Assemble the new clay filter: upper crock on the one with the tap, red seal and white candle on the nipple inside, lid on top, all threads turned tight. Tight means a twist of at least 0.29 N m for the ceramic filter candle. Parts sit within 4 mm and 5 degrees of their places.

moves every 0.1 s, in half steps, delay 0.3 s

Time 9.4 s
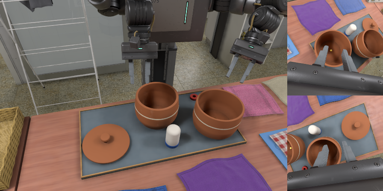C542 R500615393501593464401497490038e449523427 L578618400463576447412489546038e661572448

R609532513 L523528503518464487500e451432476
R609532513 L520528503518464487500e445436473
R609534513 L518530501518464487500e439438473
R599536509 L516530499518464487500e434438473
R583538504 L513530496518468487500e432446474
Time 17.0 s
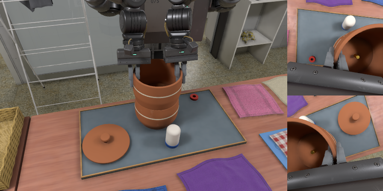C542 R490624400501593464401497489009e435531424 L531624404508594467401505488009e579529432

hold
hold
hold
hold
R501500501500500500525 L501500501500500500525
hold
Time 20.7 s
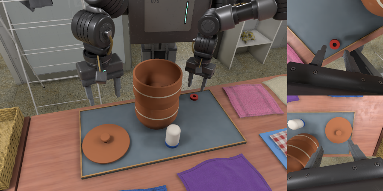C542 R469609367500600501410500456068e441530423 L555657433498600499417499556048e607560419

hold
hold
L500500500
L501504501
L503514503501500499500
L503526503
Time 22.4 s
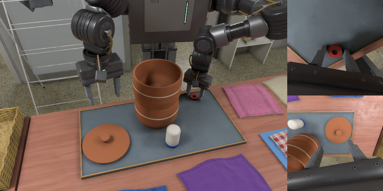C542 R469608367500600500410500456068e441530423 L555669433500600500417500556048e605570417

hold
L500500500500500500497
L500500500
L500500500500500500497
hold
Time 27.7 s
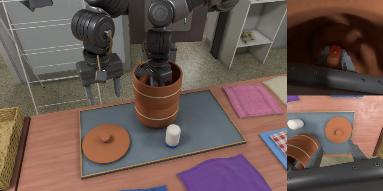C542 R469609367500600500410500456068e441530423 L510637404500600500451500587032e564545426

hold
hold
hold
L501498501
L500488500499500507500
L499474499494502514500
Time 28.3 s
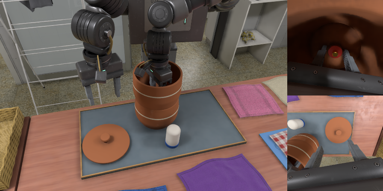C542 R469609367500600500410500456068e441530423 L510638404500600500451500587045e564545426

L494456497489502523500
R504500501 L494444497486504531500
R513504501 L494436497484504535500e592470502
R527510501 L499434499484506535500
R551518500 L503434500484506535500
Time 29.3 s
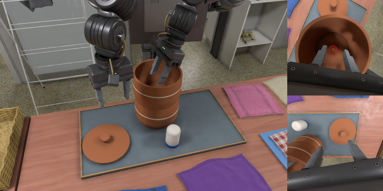C542 R480613367500600500410500456068e450533419 L510615404460590483457498590045e600537427

R607540500 L547468518486506534500
R605542500499502499500 L549474518486506534500
R605546500 L549476518484504535500
R595552502 L549478518484504535500
R572564507 L549488518484506535500e606584544
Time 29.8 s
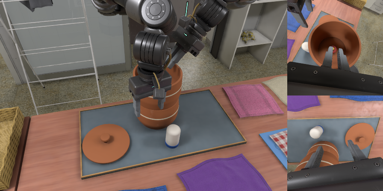C542 R507623367499600500410499457068e471542415 L520605408434571474461498592014e630546432

R542572511500502500500 L545500517486506534500
R516562510 L528514511489506528500
R501542507 L510518504491504520500
R494520503499500499500 L500516500494502511500
L497506500499500504500
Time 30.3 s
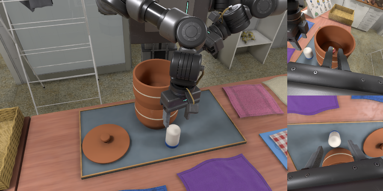C542 R526638368499600501409499458068e483554412 L532602412416544469465499594014e654567442

hold
hold
hold
R499508501
R499520504
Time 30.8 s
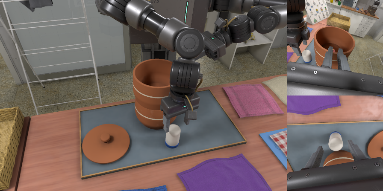C542 R525642369500600500409500459068e482555411 L533605413413537469466500594014e656573442

R497538508
R496550510
R494554511
R496548510e490522493
R496536507e493514496
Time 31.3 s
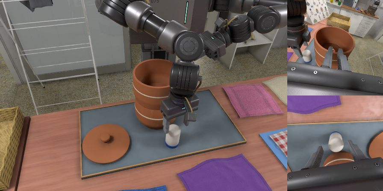C542 R525647370500600500409500459068e481559410 L533605412413537469466500594014e656573442

R497522506
R499512504
hold
hold
R500498500501500499474
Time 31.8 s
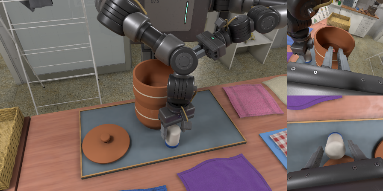C542 R524656372500600500409500459068e479562409 L533605412413538469466500594014e656573442

hold
R500498500500500500500
R500500500
hold
hold
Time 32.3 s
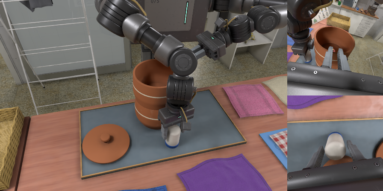C542 R524657372500600500409500459049e479563409 L533605412413538469466500594014e656573442

R500500500500500500493
R500500500500500500504
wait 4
R501486499
R500470497
R501438496
R503412494500498500500
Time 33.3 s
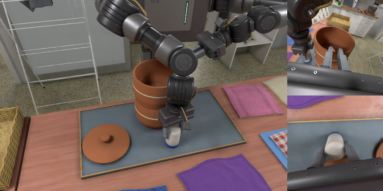C542 R524657372500600500409500459048e479562409 L533605412413538469466500594014e656573442

R504390493500492500500
R504384493500482500500
R503382492500470500500
R503384492500462500500
R501386496500460500500
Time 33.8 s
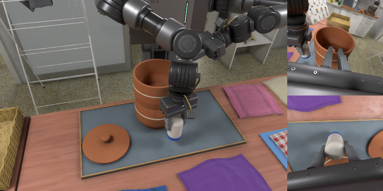C542 R525638370500600500411500455048e481549413 L533605412413538469466500594014e656573442

R500384500500458500500
R496388510500458500500
R490392521499458501500
R480404545500458500500
R470420566500458500500
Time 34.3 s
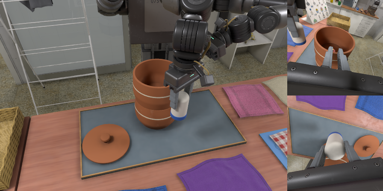C542 R525609369500600500430500428048e487533424 L533605412413538469466500594014e656573442

R460450588500458500500
R455480599500460500500
R455512599503458500500
R457538593503458500500e407480514
R466568576501458501500
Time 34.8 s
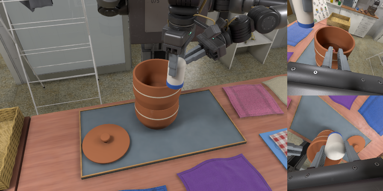C542 R519590384500600499460499408048e472515435 L533605412413537469466500594014e656573442

R474588559500458500500
R486596537501462499500 L500500500
R493594518501466499500
R497572506500476500500
R500546503500486500500
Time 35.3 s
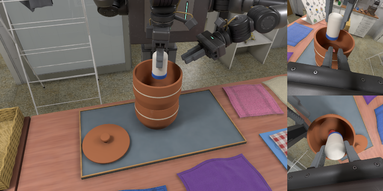C542 R510604403500600499496499400048e455516433 L533605413413537469466500594014e656573442

R501522501500494500500
hold
hold
hold
R500502500
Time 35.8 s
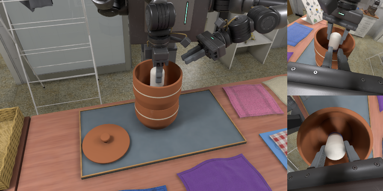C542 R510618405500600500511500401048e456521428 L533605412413538469466500594014e656573442

R500508500
R499514501
R499516501
R500514500
R500512500
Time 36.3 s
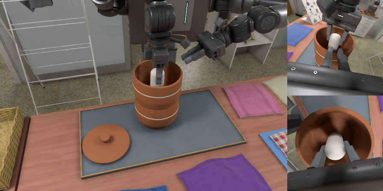C542 R510619405500600500511500401048e456522427 L533605412413538469466500594014e656573442

R500508500
hold
hold
hold
R499502501500542500500e501502499 L487504496
R499502501500586500500 L475508491
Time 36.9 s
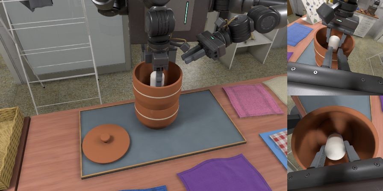C542 R510622405500600500511500401048e456524426 L533605413413538469466500594014e656573442

R499502501500612500500 L465514487
R500502500500612500500 L465518487
R500502500500614500500e496514490 L475522491
R500502500500614500500 L487524496
R500502500500616500500 L497522500
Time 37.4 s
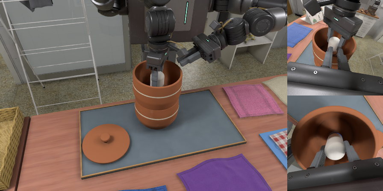C542 R510622405500600500448500415048e455526424 L527607410413538469467500594014e650575437

R499502499500616500500 L500518500
R499502499500614500500e496512490 L500514500
R497502500500614500500
R497502500499614501500
R497502500499614501500
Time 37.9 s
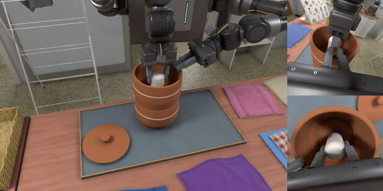C542 R510622405500600500400500495048e453529422 L525610410412536469466500594014e649579436

R497502500500616500500e496514493
R497502500500614500500
R497502500500614500500
R497502500500612500500
R497502500500614500500e497512492
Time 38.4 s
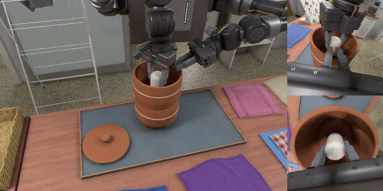C542 R510622405500600500441500581048e452533419 L525610410412536469466500594014e649579436

R497502500500614500500e500504497
R497502500500614500500e503492506
R497502500500612500500
R497502500499614501500e500504497
R497502500499606501500
